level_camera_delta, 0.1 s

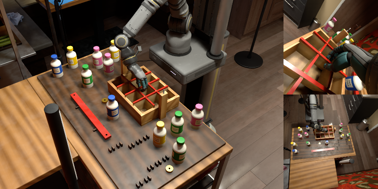R 2 886 998, 7 100 -2, 55 -5 -83, 17, tips 13 24 104, 20 54 105, 5 54 105. Base. Camera 977, 0 68 73, 100 0 0

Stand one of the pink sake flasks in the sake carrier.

R486461516500505501502t500498500i500501500m500502500 B500500500
